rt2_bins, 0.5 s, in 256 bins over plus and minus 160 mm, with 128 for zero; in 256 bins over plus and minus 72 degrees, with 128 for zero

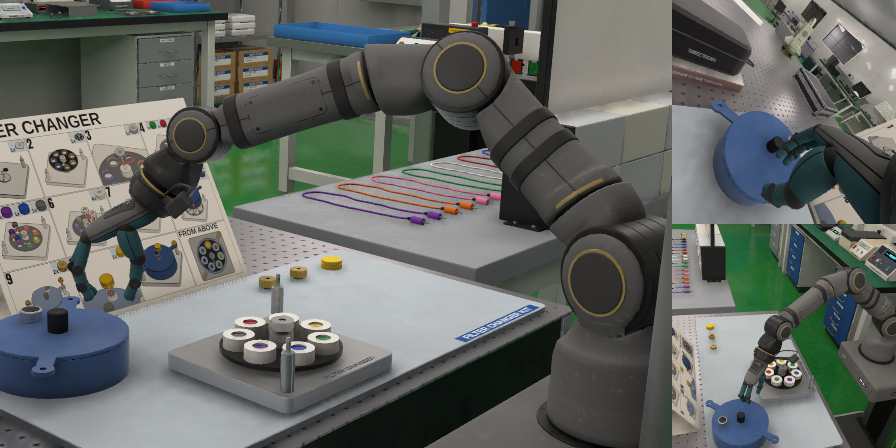R 620 176 113, -1 -1 -100, 82 57 -1, 34, tips 13 17 104, 20 63 105, 5 63 105. Base. Camera -357 995 537, 60 -76 -26, -78 -63 4

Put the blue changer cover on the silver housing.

0 151 151 126 128 128 138 140 128 128 128 128 128 128 128 128 128 128 128 128
